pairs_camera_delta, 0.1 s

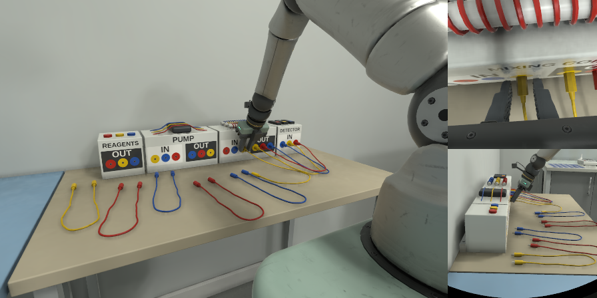R 83 -4 938, -22 71 66, 91 -10 41, 26. Camera 1072, 1 -97 -25

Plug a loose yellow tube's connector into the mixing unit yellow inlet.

position x=+1 y=-1 z=-1 rotation rx=-0.1 ry=+0.0 rz=+0.0 grip=-1
